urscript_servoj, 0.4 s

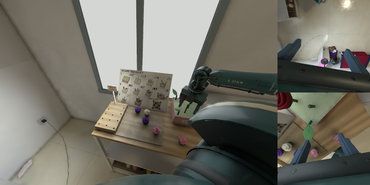R joints 74 112 -84 121 -90 79 88, 254 -498 195, 1 0 -100, -98 -19 -1, 71. L joints 121 87 -89 133 115 -112 79, 268 337 360, 0 -1 -100, -48 88 -1, 110. Torso joints 414. Base. Head -36 37. Camera 100 -50 596, 65 -46 -60, -58 -81 0
servoj([1.2877, 1.9478, -1.4630, 2.1035, -1.5656, 1.3782, 1.5414]) # right
rq_move(91) # right
servoj([2.1178, 1.5261, -1.5545, 2.3172, 1.9997, -1.9524, 1.3726]) # left
rq_move(0) # left
set_torso([0.414])
set_base([0.000, 0.000, 0.0000])
set_head([-0.6207, 0.6473])

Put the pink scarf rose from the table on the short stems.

servoj([1.1901, 2.0379, -1.6808, 2.3625, -1.7874, 1.1333, 1.5395]) # right
servoj([2.1162, 1.5273, -1.5557, 2.3189, 1.9977, -1.9502, 1.3722]) # left
set_base([0.000, 0.000, -0.0001])
